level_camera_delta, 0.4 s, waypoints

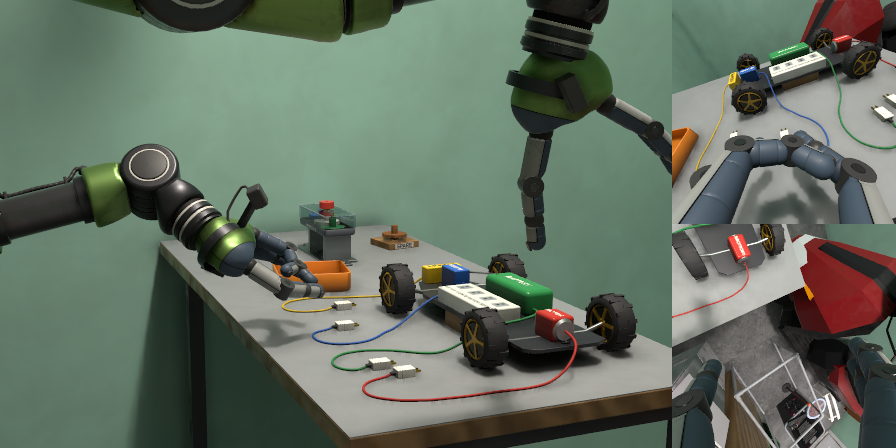R 251 140 864, 44 89 12, 89 -45 3, 126, tips 0 -75 146, 12 74 147, -12 74 147. L -32 291 1146, 86 45 22, 8 31 -95, 2, tips 0 17 146, 12 22 98, -12 -24 147. Camera 359, 0 19 98, 100 0 0

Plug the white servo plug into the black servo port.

R500501500500500500500 L535553513500501500499t500500500i500499500m500500499
